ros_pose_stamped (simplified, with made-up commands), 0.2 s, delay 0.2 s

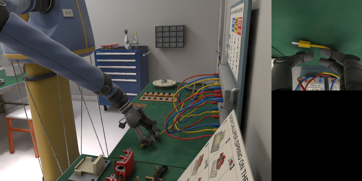R 739 -275 16, 64 10 -76, -15 99 1, 15, tips 0 -19 158, 15 19 161, -15 18 160. Base. Camera 1048 -1068 499, -42 86 -29, 90 43 -5
pose: {position: {x: 0.7389, y: -0.2753, z: 0.0163}, orientation: {x: -0.067, y: 0.936, z: 0.031, w: 0.344}}
gripper: {position: 0.0149}
thumb: {thumb_x: 0.0000, thumb_y: -0.0190, thumb_z: 0.1584}
index: {index_x: 0.0152, index_y: 0.0191, index_z: 0.1611}
middle: {middle_x: -0.0152, middle_y: 0.0175, middle_z: 0.1600}
base: {forward: 0.0000, left: 0.0000, turn_left: 0.000}

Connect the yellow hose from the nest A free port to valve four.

pose: {position: {x: 0.7351, y: -0.2763, z: 0.0350}, orientation: {x: -0.045, y: 0.942, z: 0.036, w: 0.331}}
gripper: {position: 0.0342}
thumb: {thumb_x: 0.0000, thumb_y: -0.0285, thumb_z: 0.1584}
index: {index_x: 0.0152, index_y: 0.0288, index_z: 0.1590}
middle: {middle_x: -0.0152, middle_y: 0.0270, middle_z: 0.1600}
base: {forward: -0.0001, left: 0.0000, turn_left: 0.000}
